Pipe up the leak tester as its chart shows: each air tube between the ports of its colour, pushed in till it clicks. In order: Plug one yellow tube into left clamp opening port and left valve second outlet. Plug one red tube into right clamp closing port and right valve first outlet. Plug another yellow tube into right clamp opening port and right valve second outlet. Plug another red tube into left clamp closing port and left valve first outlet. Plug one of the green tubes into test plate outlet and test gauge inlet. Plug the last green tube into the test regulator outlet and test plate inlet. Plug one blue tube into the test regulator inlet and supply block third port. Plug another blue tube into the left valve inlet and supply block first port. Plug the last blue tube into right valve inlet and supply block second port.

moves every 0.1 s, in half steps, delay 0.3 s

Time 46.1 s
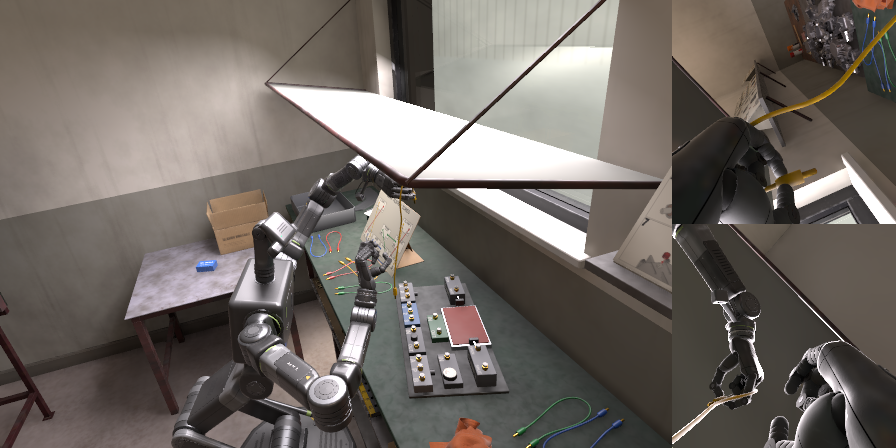C525 R518655528579454541440429536014t517527606i517567608m506544575r490540566l479539560e473696424 L550628559594532491510500600000t517465606i518444608m507455563r490458556l478458551e469649641

R507464504496514522500
R508464506495516520500
R511468509493516521500e498436515
R513478517490516524500
R516492521487518526500
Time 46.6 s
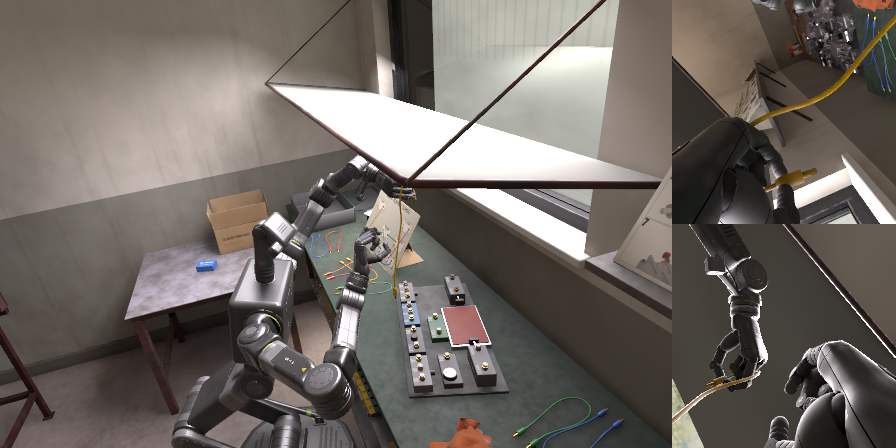C525 R521645529591472531460419544014t517527606i517567608m506544575r490540566l479539560e473684425 L550628559594531491510500600000t517465606i518444608m507455563r490458556l478458551e469649641

R511514526483520529500
R506532523479522531500
R499546521474522532500
R492554517470520533500e485436529
R487560514464520535500e479430529
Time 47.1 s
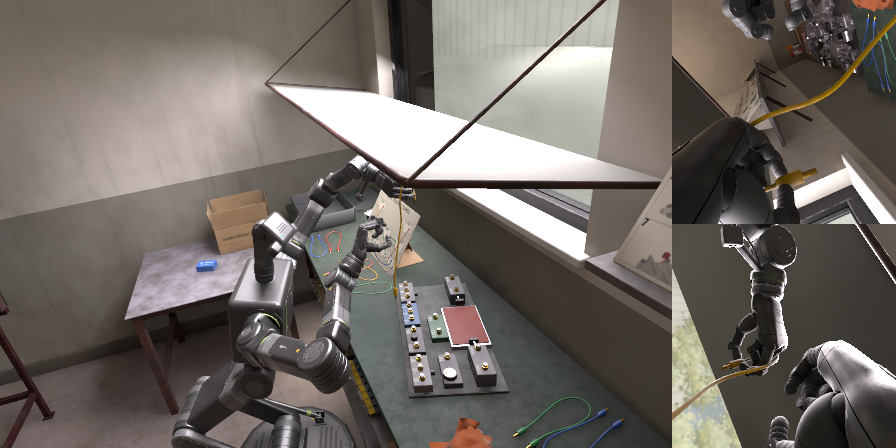C525 R525645533598495517486419557014t517527606i517567608m506544575r490540566l479539560e473668432 L550628559594531491510500600000t517465606i518444608m507455563r490458556l478458551e469649641

R484562511461518533500
R479568508458516534500
R479572506456514535500
R477576506453510534500e483452538
R476578504455508531500e488456541
